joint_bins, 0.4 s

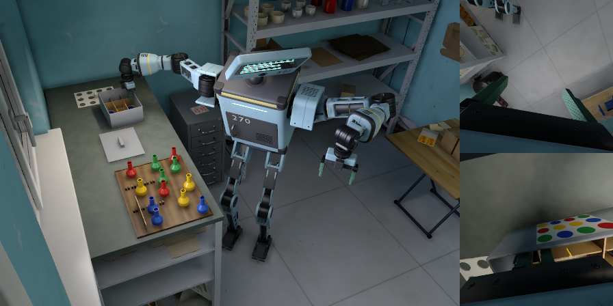R joints 121 133 -100 68 86 -84 -25, -48 -805 60, -1 0 -100, 64 77 -1, 14. L joints 21 111 12 112 113 -90 25, 378 456 262, 0 0 -100, 0 100 0, 110. Torso joints 439. Base. Camera 1674 485 1376, -72 -27 -64, -38 93 3

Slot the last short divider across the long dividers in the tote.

113 134 160 167 130 103 145 32 127 128 128 128 128 129 128 255 129 128 128 128
